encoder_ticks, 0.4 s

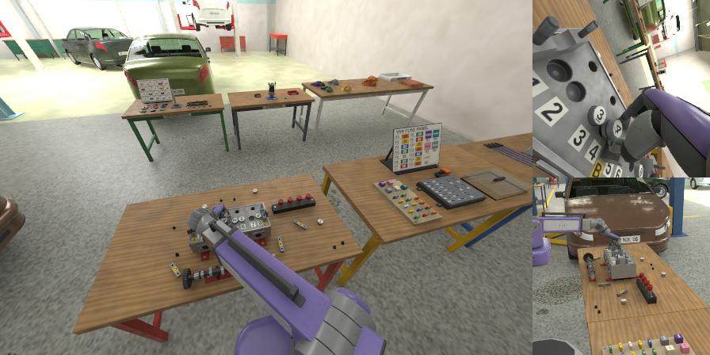R joints -35 81 60 -44 -66 38, 601 228 147, 0 -45 -89, 100 1 0, 8, tips 17 26 122, 15 66 123, 7 32 69, -8 28 64, -17 31 56. Torso joints 697. Base. Camera 37 152 905, 72 -18 -66, -25 -97 0
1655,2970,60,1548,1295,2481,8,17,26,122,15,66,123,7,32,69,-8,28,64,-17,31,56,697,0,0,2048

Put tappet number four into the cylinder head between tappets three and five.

1656,2950,62,1542,1310,2495,0,17,41,118,17,52,120,7,32,70,-8,28,62,-16,31,57,698,0,0,2048
